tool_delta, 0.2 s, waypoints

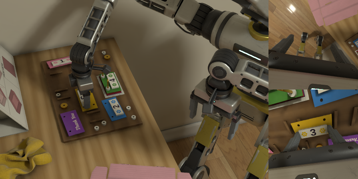R -167 1118 1159, -3 100 9, 33 9 -94, 79. L 221 891 821, 0 100 0, -77 0 63, 110. Base. Camera 1159, 1 68 73, 100 -1 0

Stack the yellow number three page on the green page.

R509494469499501521495 L500500500 B500500500
